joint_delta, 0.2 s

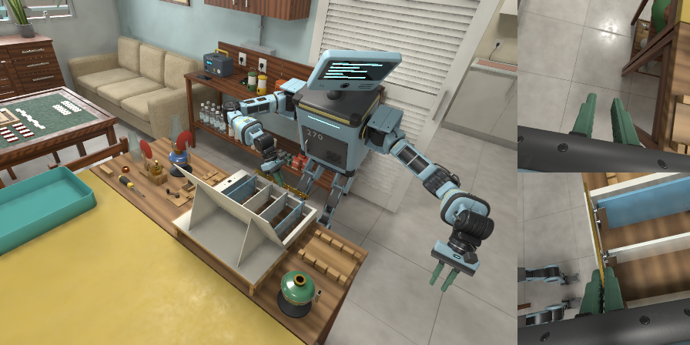R joints 107 36 -89 112 -87 55 -18, 446 -12 131, -1 57 -82, 100 1 0, 4. L joints 88 66 -37 58 -107 80 -16, 577 662 191, 46 1 -89, 0 -100 -1, 22. Torso joints 419. Base. Camera 1344 508 942, -65 -47 -59, -63 78 7

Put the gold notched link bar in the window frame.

R495501498498496497496496 B500500500
